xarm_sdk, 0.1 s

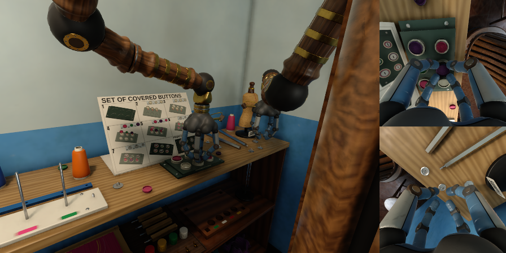R 572 -502 74, 0 0 -100, 18 -98 0, 32, tips 0 -26 179, 25 0 179, 0 25 179, -26 0 179. L 528 -102 51, 0 0 -100, -62 -79 0, 34, tips 0 27 179, 26 0 179, -1 -27 179, -27 1 179. Base. Camera -100 281 392, 84 -45 -29, -46 -89 4
right.set_servo_cartesian([572.2, -501.6, 74.4, -180.0, 0.2, 10.2])
right.set_gripper_position(137)
right.move_thumb(0.0, -25.9, 178.8)
right.move_index(25.3, -0.4, 178.7)
right.move_middle(0.0, 25.3, 178.8)
right.move_ring(-25.5, 0.0, 179.1)
left.set_servo_cartesian([528.2, -101.8, 50.8, -179.9, 0.1, -38.0])
left.set_gripper_position(146)
left.move_thumb(0.0, 26.5, 178.7)
left.move_index(26.1, -0.1, 178.9)
left.move_middle(-0.6, -26.6, 179.0)
left.move_ring(-27.1, 0.7, 178.8)
base.move(0.0, 0.0, 0.0)

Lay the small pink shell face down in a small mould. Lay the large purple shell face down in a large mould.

right.set_servo_cartesian([572.3, -500.6, 57.2, -179.9, 0.2, 12.7])
right.set_gripper_position(116)
right.move_thumb(0.0, -20.9, 178.8)
right.move_index(21.3, -0.4, 178.7)
right.move_middle(0.0, 21.3, 178.8)
right.move_ring(-21.5, 0.0, 179.1)
left.set_servo_cartesian([528.5, -102.1, 49.0, -179.9, 0.1, -38.0])
left.set_gripper_position(83)
left.move_thumb(0.0, 23.7, 177.6)
left.move_index(22.4, -0.3, 177.2)
left.move_middle(-0.2, -22.7, 177.3)
left.move_ring(-23.1, 0.1, 177.1)
